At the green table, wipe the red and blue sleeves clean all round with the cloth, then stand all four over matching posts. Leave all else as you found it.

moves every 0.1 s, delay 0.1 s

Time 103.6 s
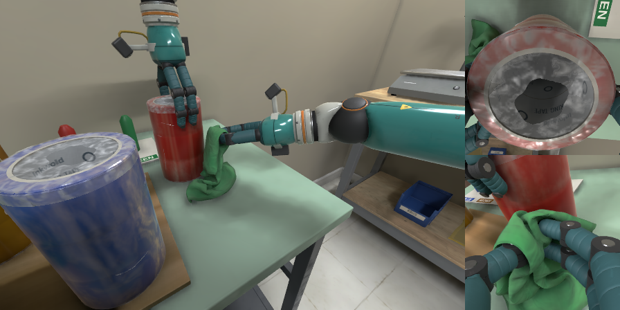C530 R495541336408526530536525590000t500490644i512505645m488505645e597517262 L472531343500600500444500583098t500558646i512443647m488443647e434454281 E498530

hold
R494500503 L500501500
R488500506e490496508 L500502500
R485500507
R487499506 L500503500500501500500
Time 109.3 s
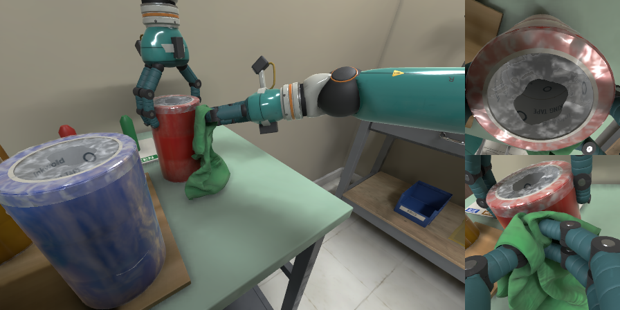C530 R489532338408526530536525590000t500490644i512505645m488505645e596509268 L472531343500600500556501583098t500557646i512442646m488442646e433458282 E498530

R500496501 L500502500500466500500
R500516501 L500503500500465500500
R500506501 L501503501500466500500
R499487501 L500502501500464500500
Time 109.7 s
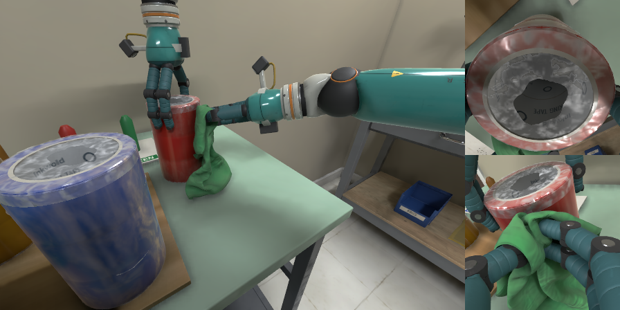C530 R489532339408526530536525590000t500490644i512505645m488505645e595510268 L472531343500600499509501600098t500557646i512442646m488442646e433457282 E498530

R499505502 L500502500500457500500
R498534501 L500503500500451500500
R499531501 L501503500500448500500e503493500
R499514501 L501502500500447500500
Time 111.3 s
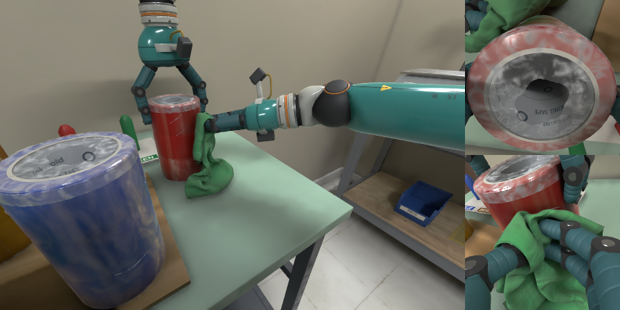C530 R488536339408526530537525590000t500490644i512505645m488505645e593512267 L471531344500600500422500438098t500558645i512443646m488443646e436450281 E498530

L503502499499502500500
R499498500 L504502499500508500500
R500502500 L504502499500518500500
R500522500 L504502499499534500500
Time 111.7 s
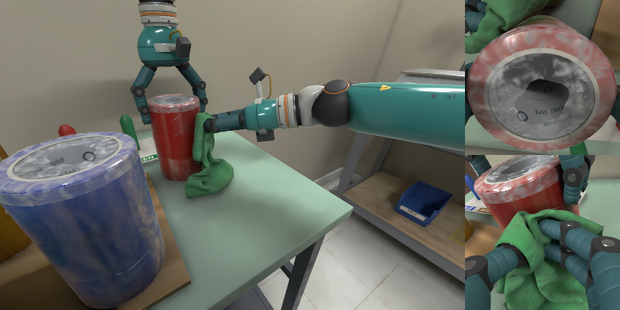C530 R488535339408526530536525590000t500490644i512505645m488505645e593512267 L471531344500600501419500441098t500558645i512443646m488443646e436450281 E498530

R499538500 L503502499499548500500
R499520500 L502502498500554500500
R499496501 L501502498500556500500
R499509501e496501500 L501502498500556500500
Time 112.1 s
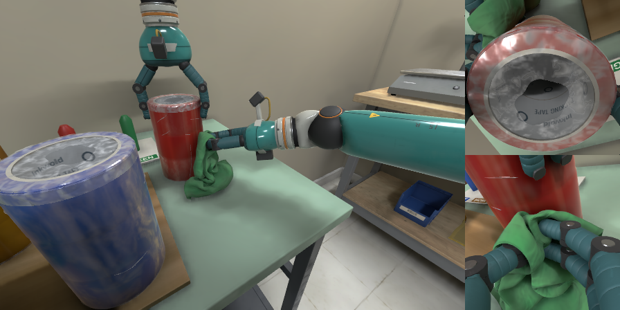C530 R488545339408526530536526590000t500490644i512505645m488505645e590519264 L472531344500600501400500499098t500558645i512443646m488443646e435452281 E498530

R499530500e487513494 L501502498500556500500
R499507500e497503498 L501502498500556500500
R499469500 L500502499500554501500
R499455501 L500502499500548501500
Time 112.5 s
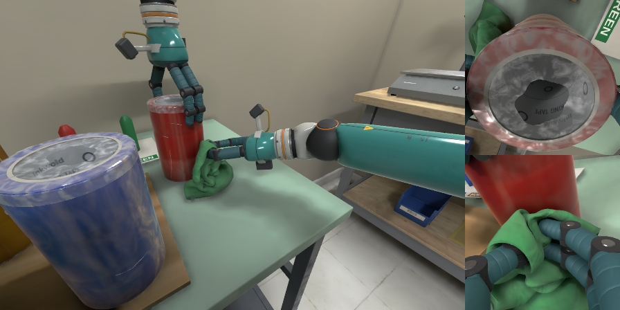C530 R488549339408526530536526590000t500490644i512505645m488505645e588521263 L472531344501600500431500572098t500558645i512443646m488443646e434455281 E498530

R499461500 L500502499500540500500
R499464500 L500502499501537500500
R499469500 L500502500501536500500
R500494500 L500502500500535500500
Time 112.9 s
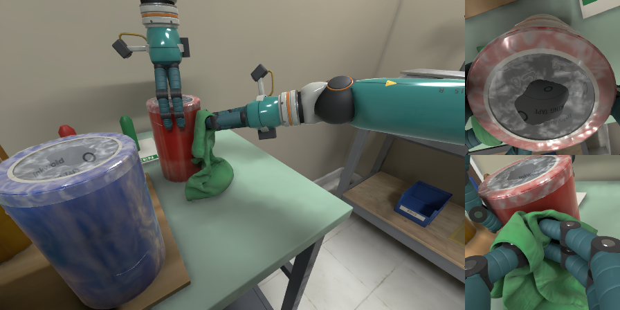C530 R488532339408526530536525590000t500490644i512505645m488505645e595510268 L472531343500600500487500599098t500558645i512443646m488443646e433457281 E498530

R499515500 L500502501501536500500
R500505500 L501502501501536500500
R499483500 L500502500501535500500
R499495500 L500502500501535500500e498499500
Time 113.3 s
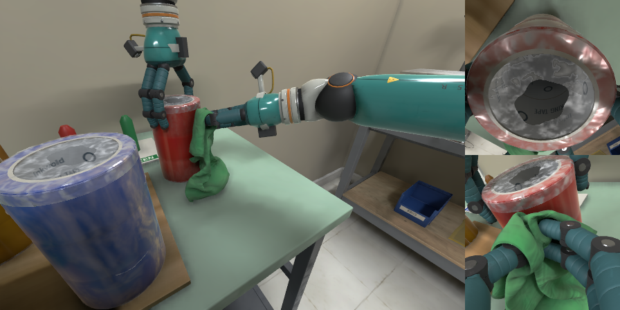C530 R488532338408526530536525590000t500490644i512505645m488505645e595510268 L472531343500600499538501592098t500558645i512443646m488443646e433458282 E498530

R499519499 L500502500501536500500
R500522500 L501502501501536499500
R499513501 L500502501501537499500
R499526501 L500502501501544499500
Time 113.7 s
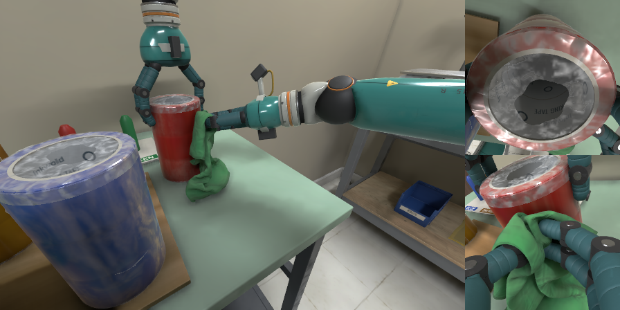C530 R488534338408526530536525590000t500490644i512505645m488505645e595512267 L472531343499600499579501561098t500558645i512443646m488443646e432458282 E498530

R498540500 L500502501501551499500
R499521500 L501502501501555499500
R499491501 L501502500501555498500
R499481501 L501502500500556498500
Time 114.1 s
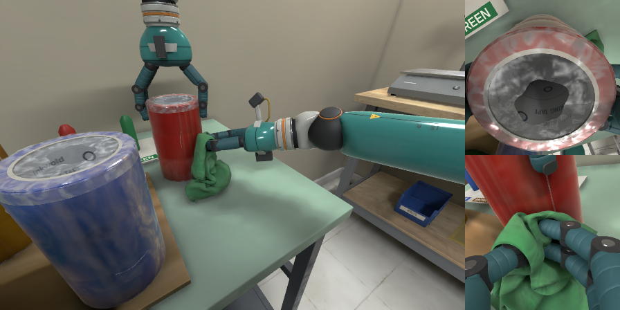C530 R488545338408525530536526590000t500490644i512505645m488505645e590519264 L472531344499600500600501494098t500558645i512443646m488443646e432460282 E498530

R499483501 L501502500500555499500
R499470501 L503502500500556498500
R500460501 L502502499500554498500
R499482501 L502502499500547499500e500501499
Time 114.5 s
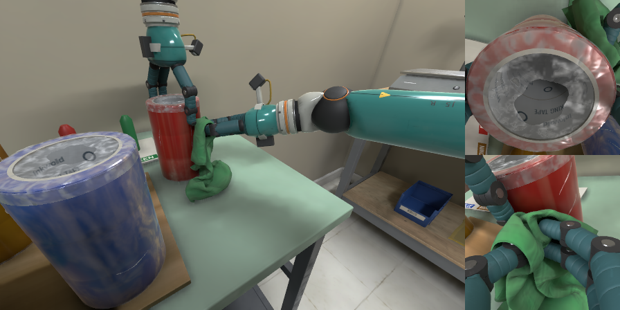C530 R488535338408526530536525590000t500490644i512505645m488505645e594512267 L472531344499600501564501423098t500557645i512443646m488443646e431461282 E498530

R499511501e496504499 L502502499499540499500
R499503501e499499501 L502502499499536499500
R499485501 L502502499499535499500
R499495502 L502502498499533499500
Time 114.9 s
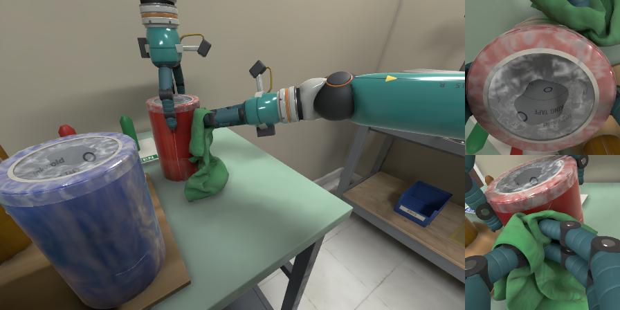C530 R488532338408526530536526590000t500490644i512505645m488505645e595509268 L472531344500600501507501400098t500557645i512443646m488443646e430462282 E498530

R499523501 L502502498499527500500
R500543500 L503502499499510500500
R499552500 L503502499499491500500
R499556500 L502502499499471499500
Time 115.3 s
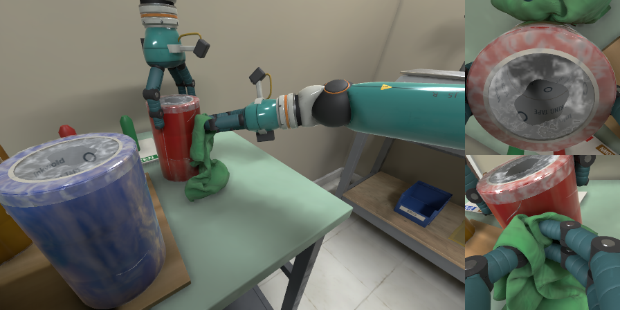C530 R488538339408526530536525590000t500490644i512505645m488505645e592514266 L472531344500600501474501403098t500558645i512443646m488443646e430463282 E498530

R498550499 L501502500499456499500
R498512498 L501502500498449500500
R498478498 L501502500498447500500
R499494500 L501502499499447500500
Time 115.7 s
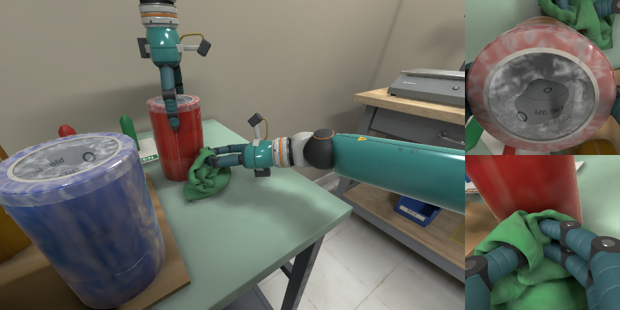C530 R488554338408525530536526590000t500490644i512505645m488505645e585524261 L472531344500600501530501404098t500557645i512443646m488443646e430462282 E498530

R499525499 L501502498499448500500
R499508498 L500502499498447499500
R499476500 L500502500498447499500e503496500
R500494501 L502502499499447499500
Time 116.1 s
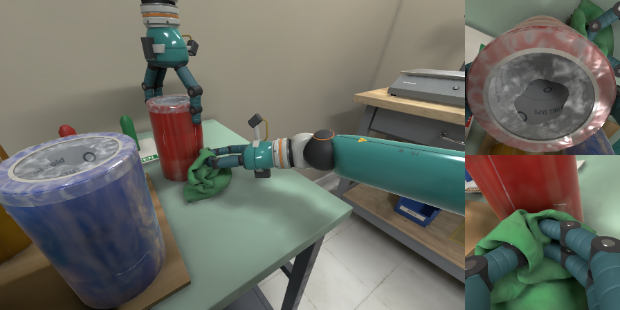C530 R488554338408526530536526590000t500490644i512505645m488505645e586524261 L472531344499600501588501453098t500557645i512443646m488443646e431461282 E498530

R501526499 L502502498499448499500
R500507499 L501502499499448498500
R500476501 L501502500500447499500
R501494501 L502502500500447499500
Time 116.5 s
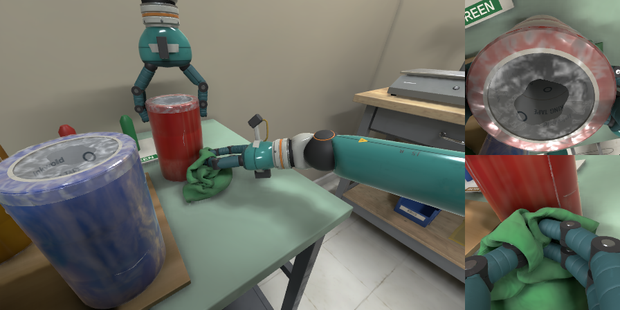C530 R488554338408525530536526590000t500490644i512505645m488505645e586524261 L472531344499600500596501528098t500557645i512443646m488443646e432459282 E498530

R501525500 L503502500500447498500
R500507500e498500500 L501502500500448499500
R500475502e513484509 L501502500500447499500
R501494502 L502502501500447499500
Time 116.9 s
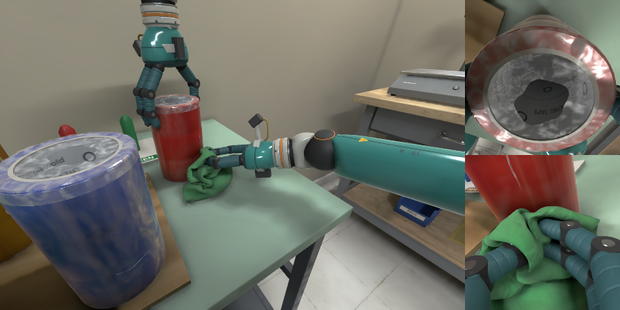C530 R488554338408525530536526590000t500490644i512505645m488505645e586524261 L472531343499600500549501587098t500557645i512443646m488443646e433458282 E498530

R500527500 L501502501500448499500
R499507500 L500502501500448500500
R498476501 L500502501500447500500
R499494502 L500502501500448500500e503493499
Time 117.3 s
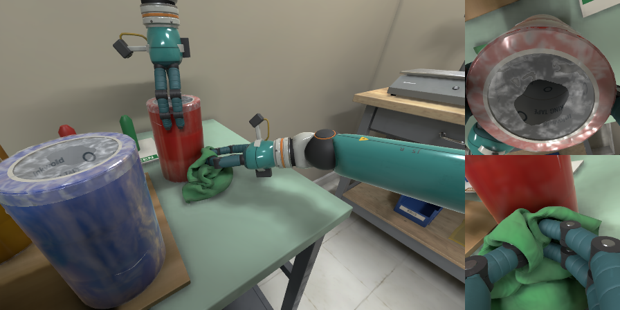C530 R489554339408526530536526590000t500490644i512505645m488505645e586524262 L472531343500600500473500596098t500557645i512443646m488443646e433457282 E498530

R499525501 L501502500500448500500
R498508500 L501502501500448500500
R497477500 L500502501500448500500
R497494501 L500502501500447500500
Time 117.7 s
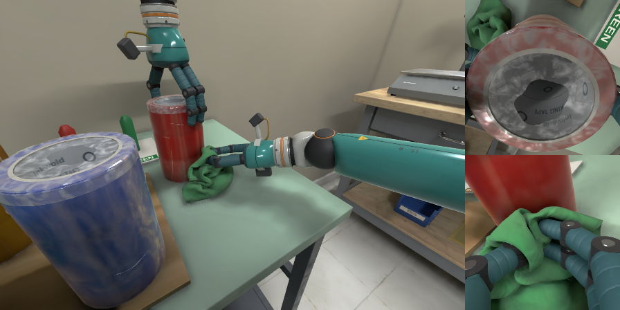C530 R489554339408526530536525590000t500490644i512505645m488505645e585524262 L472531343500600500414500551098t500558645i512443646m488443646e434454281 E498530

R497525500 L501502500499447500500
R497508498 L501502500499448500500
R497477499 L501502501500450500500
R497494500 L501502501500458500500
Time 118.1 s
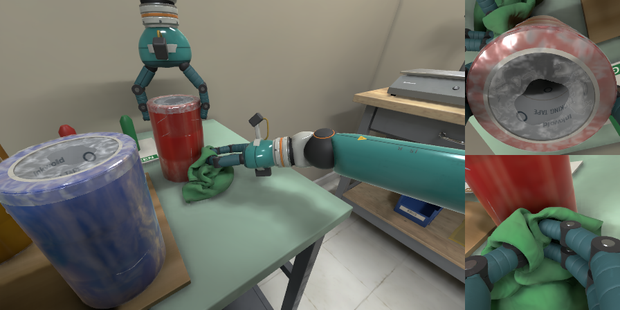C530 R488554339408526530537525590000t500490644i512505645m488505645e585524262 L472531343500600500403500476098t500558645i512443646m488443646e435452281 E498530

R497528500 L502502500499469500500
R497530499 L501502500499483500500
R497512500
hold
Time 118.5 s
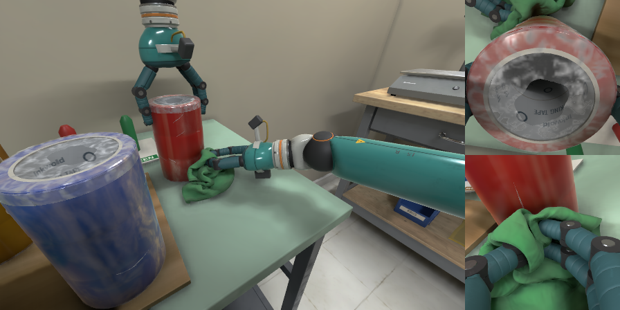C530 R488557339408525530536525590000t500490644i512505645m488505645e583526261 L472531343500600500424500435098t500558645i512443646m488443646e436451281 E498530

hold
R498497500 L502503500500508500500
R498492500 L503503500500518500500
R499502500 L503503499500532500500
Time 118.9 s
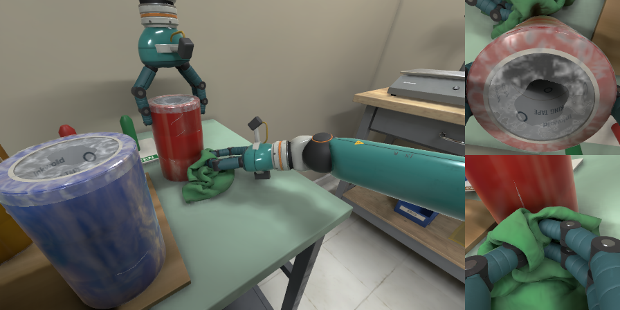C530 R488557339408526530536525590000t500490644i512505645m488505645e583526261 L472531344500600501422501438098t500558645i512443646m488443646e436451281 E498530

R499513500 L502503499500545500500
R498504500 L501503498499552500500
R498491500 L500503498499553500500
R499500501 L500504498500553500500
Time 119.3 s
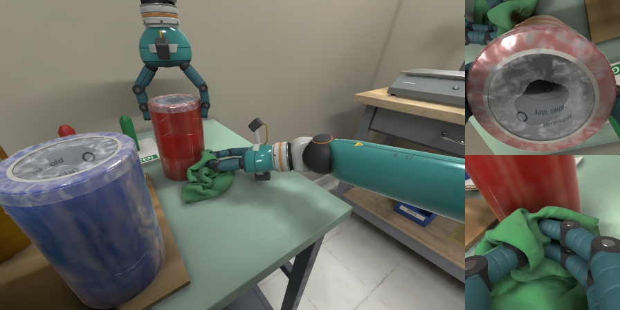C530 R488557339408525530536525590000t500490644i512504645m488505645e583526261 L472531344500600501400500491098t500558645i512443646m488443646e435453281 E498530

R499512501 L500503498500553500500
R499504500 L500503498500553500500
R499491500 L500503498500553500500
R499500500 L500503499500553501500e499502500
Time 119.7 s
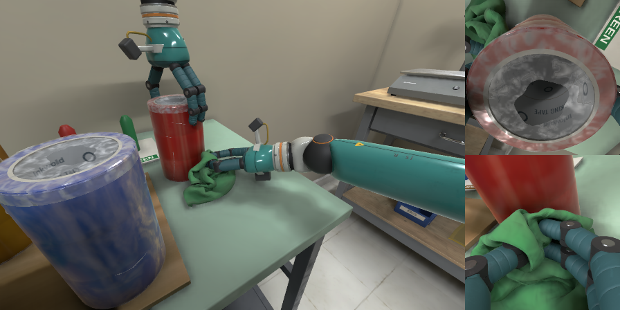C530 R488557339408525530536525590000t500490644i512505645m488505645e583526260 L472531344501600500423500563098t500558645i512443646m488443646e434455281 E498530

R499512500 L500503499501553501500
R499504499 L500503499501553500500
R499491499 L498503499500553500500
R498500500 L498504500501554501500
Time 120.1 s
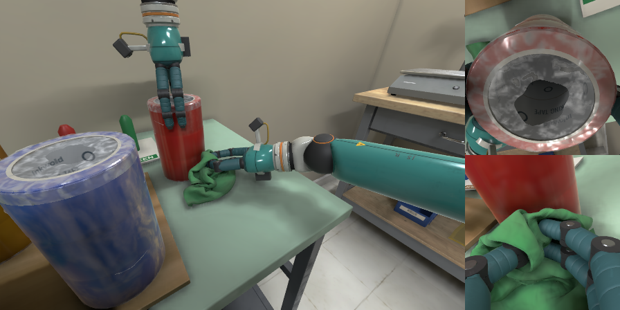C530 R489557338408525530536525590000t500490644i512504645m488505645e584526260 L472531344501600500489500599098t500558645i512443646m488443646e433456282 E498530

R498512500 L499503501501553500500
R499504500e499498501 L499503500501553500500
R499491500 L499503500502553500500
R499500500 L499503501502553499500
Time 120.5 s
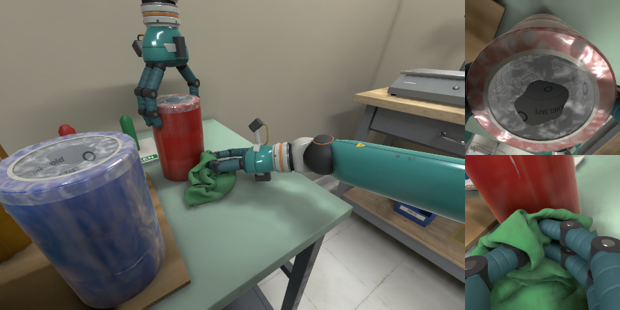C530 R488557338408525530536525590000t500490644i512504645m488505645e584526261 L472531343500600499562501579098t500558645i512443646m488443646e433458282 E498530

R499513500 L500503501501553499500
R499503500 L500503501501553499500
R499490500 L500503501501553498500
R499499501 L500503501501554498500
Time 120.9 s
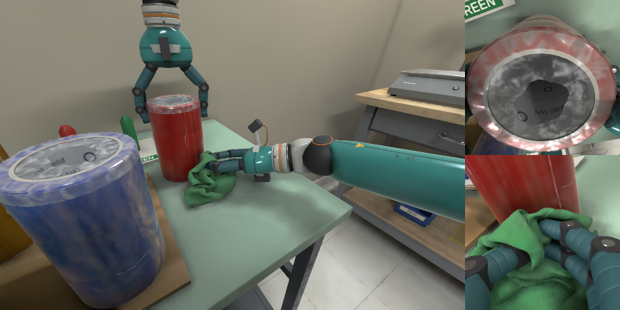C530 R488558338408525530536525590000t500490644i512504645m488505645e584526261 L472531343499600500599501514098t500557645i512443646m488443646e432460282 E498530

R499511501 L501503501500554498500
R499503501 L502503501500553498500
R499490501 L502503500500553498500e499502500
R500498501 L501503499500554499500
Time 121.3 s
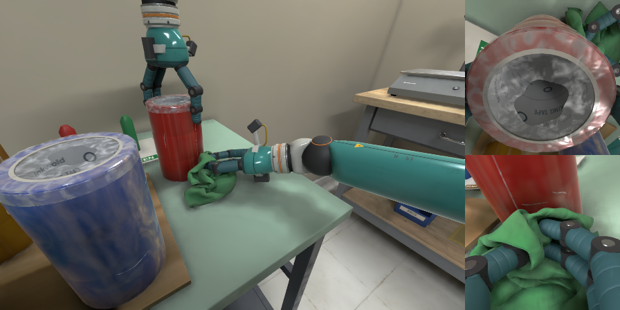C530 R488558338408525530536525590000t500490644i512504645m488505645e584526261 L472531344499600500580501440098t500557645i512443646m488443646e431462282 E498530

R499511501 L501503499499554499500
R499504501 L501504499499553499500
R499490502 L501503499499552499500
R499498502 L501503498499543499500
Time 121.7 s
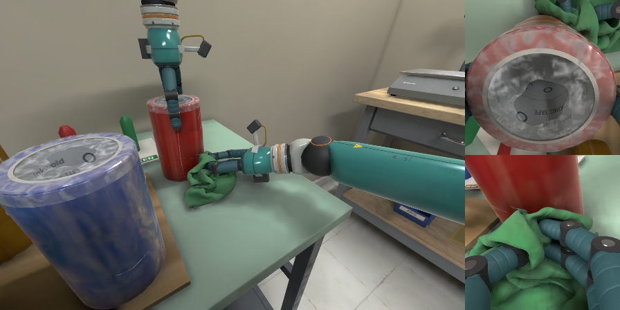C530 R488558338408525530536525590000t500490644i512504645m488505645e583526260 L472531344499600501516501401098t500557645i512443646m488443646e431462282 E498530

R501510501 L501503498499532500500
R512503496 L500502498499518500500
R524486492 L500501499499507500500t500472499i500524500m500524500
R530472490 L500501499t500491501i500508501m500508501
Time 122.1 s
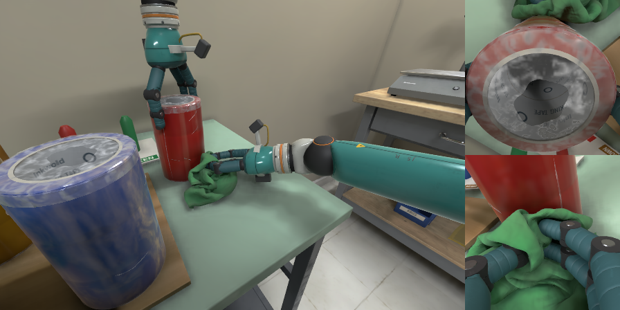C530 R490558338408525530536525590000t500490644i512504645m488505645e585526260 L472531344500600501470501405098t500557645i512443646m488443646e431463282 E498530

R527466491 Lt500501500i500499500m500499500
R515478494 L500500500t500502500i500498500m500498500
R505492498 Lt500502500i500496500m500496500
Lt500503500i500495500m500496500
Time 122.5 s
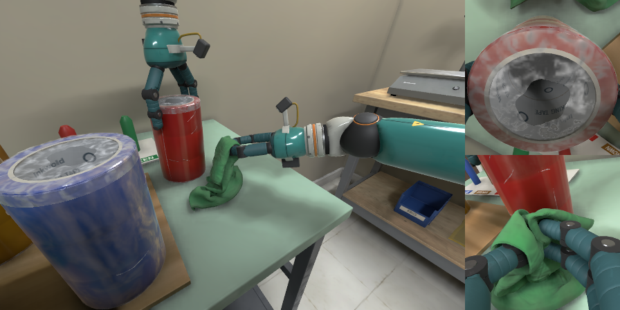C530 R500546334408526530537525590000t500490644i512504645m488505645e599520257 L472531343500600501468501405102t500561645i512441646m488441646e430463282 E498530

Lt500511500i500489500m500489500
Li500491500
hold
Lt500502500
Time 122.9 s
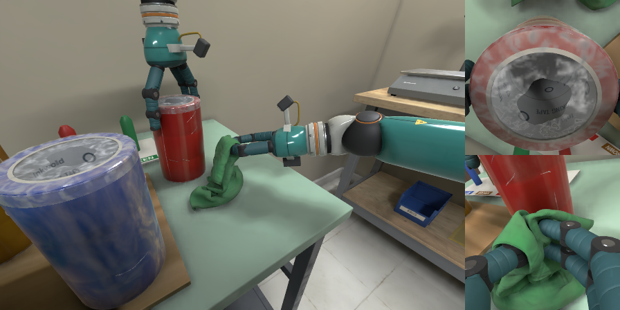C530 R501546334408526530536525590000t500490644i512504645m488505645e599520257 L472531343500600500468500405121t500570645i512431646m488431646e430463281 E498530

hold
Lt500499500
L500502500
hold
hold
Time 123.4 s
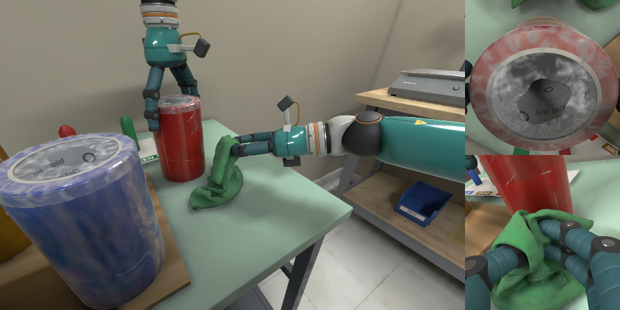C530 R501546334408526530536525590000t500490644i512504645m488505645e599520257 L472531343500600500468500405125t500571645i512430646m488429646e431463282 E498530

hold
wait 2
R504499496 L500494500
R509497489501500499500 L500487499t500504500i500497500m500497500
R516493479502499499500 L500477498i500496500
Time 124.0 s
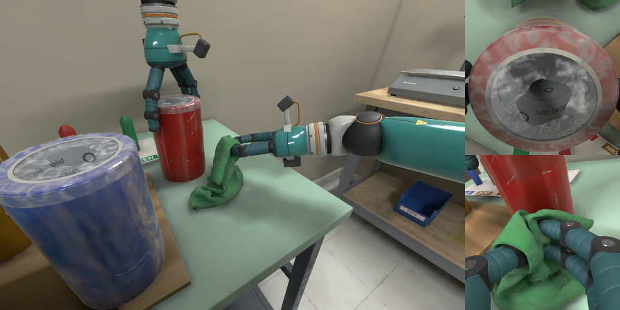C530 R501546334408526530536525590000t500490644i512504645m488505645e600520257 L472531343500600500468500405124t500571645i512430646m488429646e431463281 E498530

R523490471502499499500 L500471496
R528489466502499500500 L499472487t500501501
R529489463503499500500e536488471 L497477475499499500500
R529488462503499499500e535485469 L495485461499498500500e465480488
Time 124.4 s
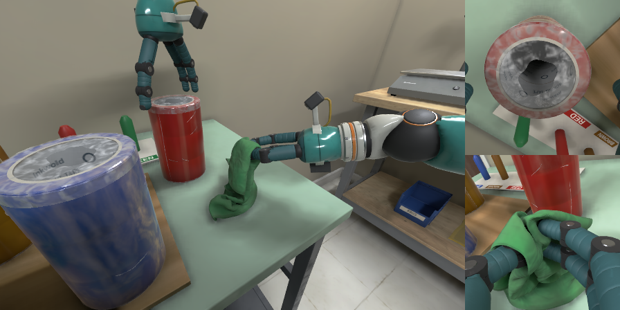C530 R511542322408526530536522591000t500490644i512505645m488505645e613517248 L472519341500600501468500405126t500575645i512426646m488426646e427456280 E498530

R529487462503498499500e531486466 L494491450500498500500
R529487462503498499500e528487463 L493494443500498500500
R528488464503499500500e525487462 L493496441499498500500
R525490469502499500500e519489465 L494498441499498500500
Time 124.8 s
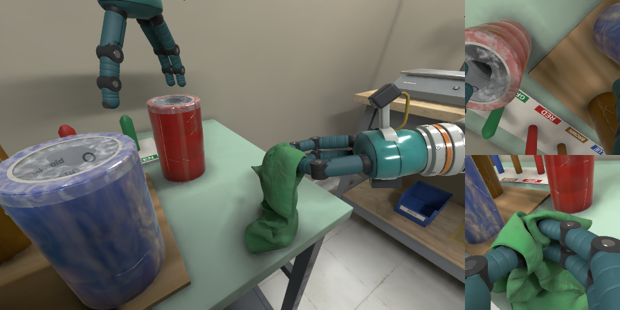C530 R524536305408526530535516592000t500490644i512505645m488505645e628510233 L469514320500600501470501404126t500575646i512426646m488426646e411448273 E498530

R520491475502499500500 L494497443499498500500
R512495484501499500500 L494498445499498500500
R505499493500499500500 L494500450499498500500
R502499499e500503496 L496499463
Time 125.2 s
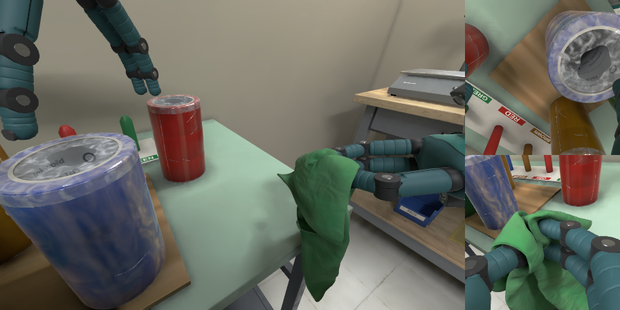C530 R533533294408526530535514593000t500490644i512505645m488505645e635505220 L467513295500600501473501404126t500575646i512426646m488426646e398444265 E498530

L498499477499499500500
L499500489
hold
hold
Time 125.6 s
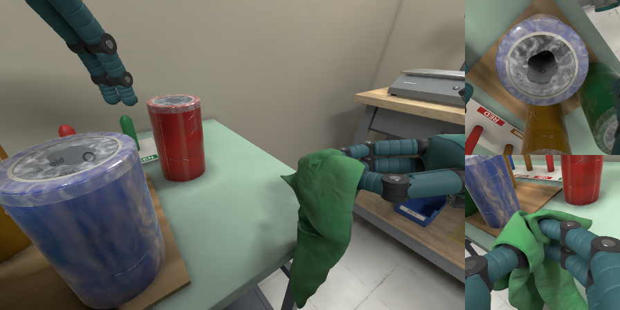C530 R534533294408526530534514593000t500490644i512505645m488505645e635506219 L465512283500600501475501403126t500575646i512426646m488426646e394442261 E498530

hold
hold
hold
L501499500
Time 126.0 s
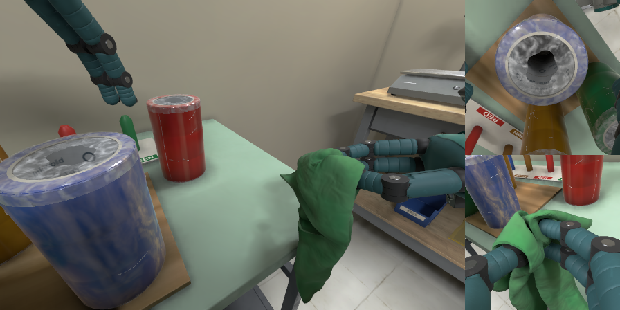C530 R534533294408526530534514593000t500490644i512505645m488505645e635506219 L465513283500600500475500403126t500575646i512426646m488426646e394443261 E498530

hold
hold
hold
L500505500
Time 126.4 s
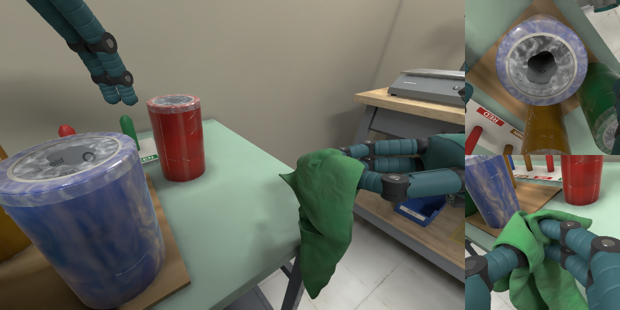C530 R533533294408526530534514593000t500490644i512505645m488505645e635506219 L465512283500600500475500403126t500575646i512426646m488426646e394442261 E498530

L500511501t500496500i500505501m500506501
L500519501t500495500i500506501
L500525501i500505500m500506500e502510505
L500528501t500497500i500504500m500504500e502511505
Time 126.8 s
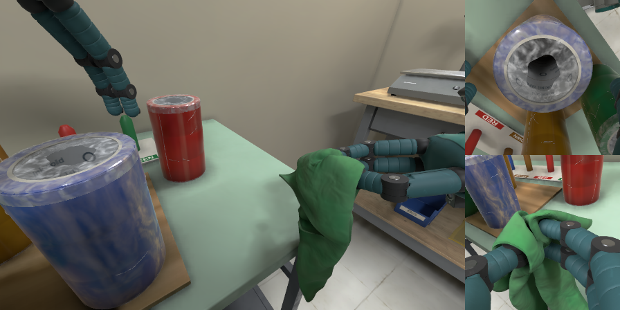C530 R533533294408526530534514593000t500490644i512505645m488505645e635506219 L466517284500600500475500403125t500572646i512430647m488431647e395445262 E498530

L500525501t500497500i500503500m500504500e502512505
L500519501t500497500i500504500m500505500e501510504
L500512500t500497500i500504500
L500505500t500497500m500504500
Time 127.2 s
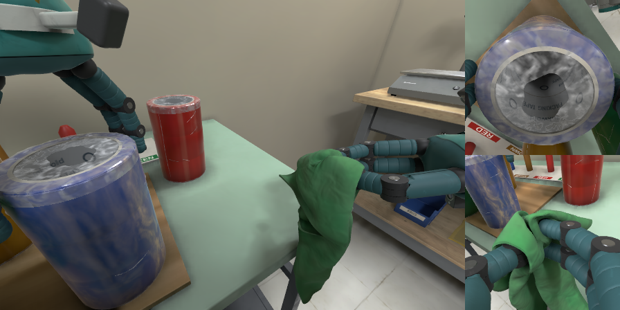C530 R533533294408526530534514593000t500490644i512505645m488505645e635506219 L466528284500600500475500403115t500568646i512434647m488436647e396450265 E498530

Lt500497500i500503500m500504500
Lt500497500i500503500m500504500
Lt500500499i500503500m500504500
Lt500502500i500503500m500504500
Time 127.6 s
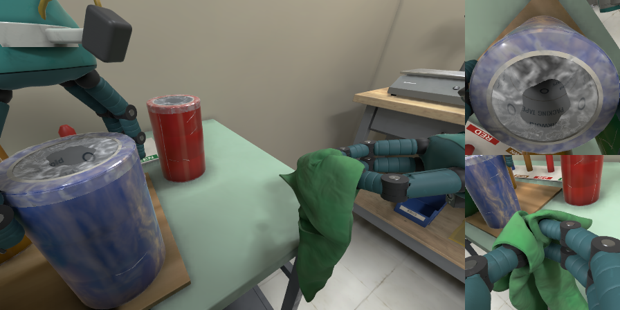C530 R533533294408526530534514593000t500490644i512505645m488505645e635506219 L466529284500600500475500403107t500564646i512439647m488441647e396450265 E498530

Li500503500m500505500
Li500503500m500500499
Li500503500m500499500
Li500504500
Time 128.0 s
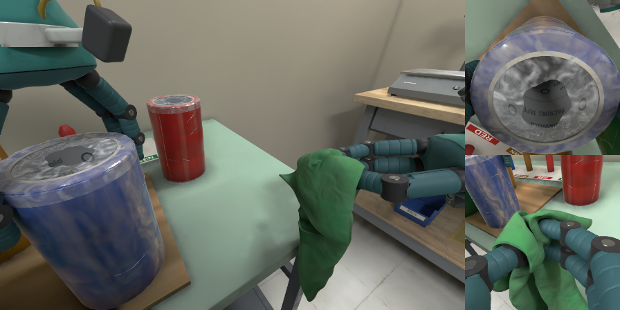C530 R534533294408526530534514593000t500490644i512505645m488505645e635506219 L466529284500600500475500403107t500567646i512442647m488444646e395450265 E498530

Lt500499500
Li500504500
Lt500490501m500506501
Lt500476502i500513501m500516501
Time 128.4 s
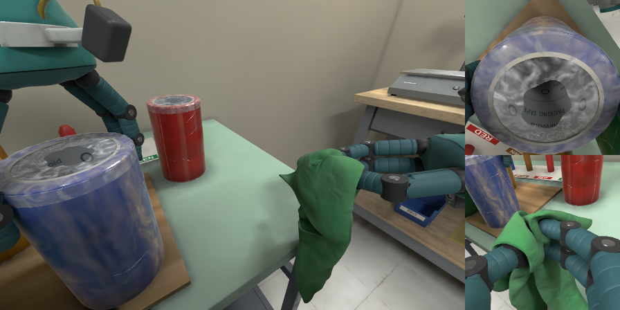C530 R533533294408526530534514593000t500490644i512505645m488505645e635506219 L466529284500600500475500403107t500567646i512444647m488442647e395450265 E498530

Lt500464500i500523500m500525500
Lt500465499i500528499m500528499
Lt500466498i500530498m500531498
hold
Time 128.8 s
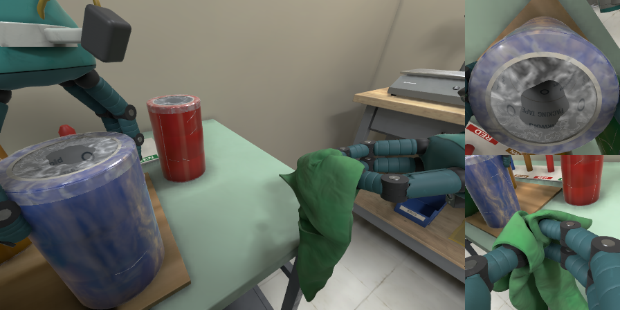C530 R533533294408526530534514593000t500490644i512505645m488505645e635506219 L466529284500600500475500403098t500559646i512445647m488444647e395450265 E498530

hold
hold
hold
hold
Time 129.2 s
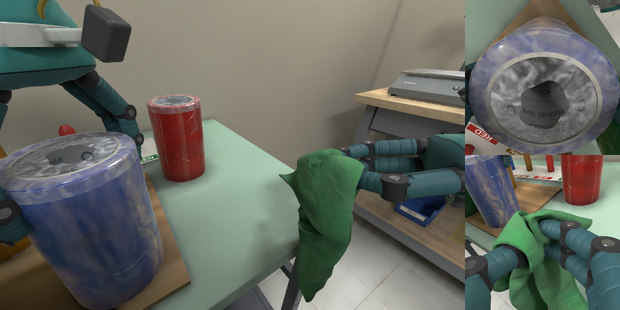C530 R533533294408526530534514593000t500490644i512505645m488505645e635506219 L466529284500600500475501403098t500560645i512445647m488444647e395450265 E498530

hold
L500498501
L501497501
L503492502500501500500
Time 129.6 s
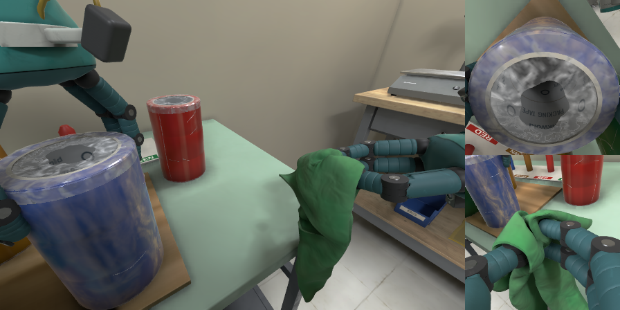C530 R533533294408526530534514593000t500490644i512505645m488505645e635506219 L465529284500600500475500403098t500560645i512445647m488444647e395450265 E498530

L507487505500503500500
L517487513500507500500
L528489522500512500500
L538494531500516500500
